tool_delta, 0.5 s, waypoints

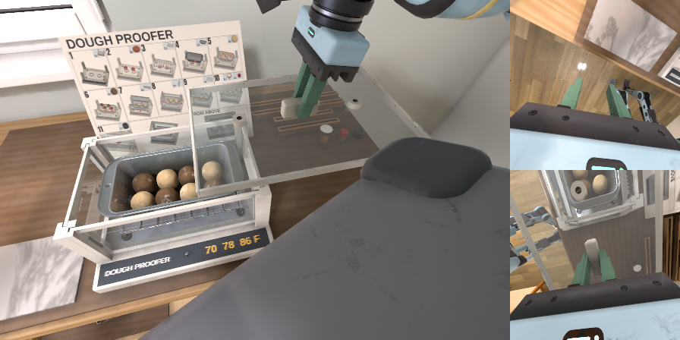R 75 232 312, -17 98 -4, -22 0 98, 18. L -523 292 -48, -3 100 8, 90 0 44, 45. Base. Head -36 52. Camera 505, 0 79 61, 100 0 0

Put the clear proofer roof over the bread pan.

R684515564499501498483 L500500500500500500500 E501500
